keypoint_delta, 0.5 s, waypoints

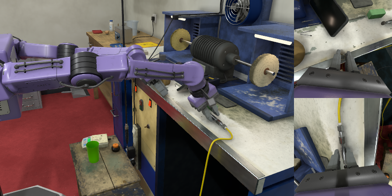R 246 439 817, 48 85 21, -78 52 -34, 23. L 82 442 1045, 62 79 -6, -10 0 -100, 19. Camera 1301, 0 41 91, 100 -1 0

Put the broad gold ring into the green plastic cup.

R467454478508496503491506496 L453472514476519524471519487
